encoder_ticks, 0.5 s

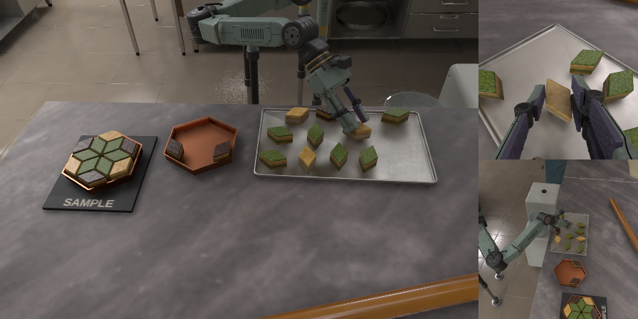R joints 69 87 -77 113 -101 53 17, 832 -8 913, 68 40 -62, 50 -86 0, 33. Torso joints 576. Camera 1503 -343 1541, -69 5 -72, 15 99 -7
2830,3034,1174,3331,895,2653,2237,33,576

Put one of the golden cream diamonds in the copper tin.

2921,3081,1231,3355,894,2708,2330,30,576
